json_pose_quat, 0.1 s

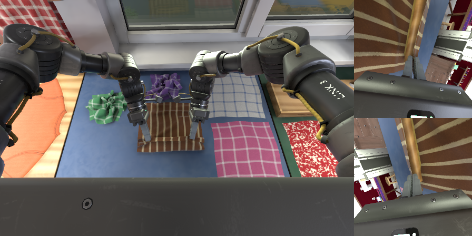R 381 -62 826, -70 17 -69, 71 4 -71, 2. L 374 116 827, -68 -24 -70, -71 -4 70, 6. Base. Head 0 62. Camera 115 0 1475, 47 0 -88, 0 -100 0
{"right": {"position": [0.381, -0.062, 0.826], "rotation": [0.330, -0.661, -0.640, 0.210], "gripper": 0.002}, "left": {"position": [0.374, 0.116, 0.827], "rotation": [0.341, 0.695, -0.604, -0.191], "gripper": 0.006}, "base": [0.000, 0.000, 0.000], "head": [-0.001, 1.081]}

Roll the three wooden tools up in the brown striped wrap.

{"right": {"position": [0.381, -0.062, 0.825], "gripper": 0.013}, "left": {"position": [0.374, 0.116, 0.826], "gripper": 0.013}, "head": [-0.004, 1.082]}
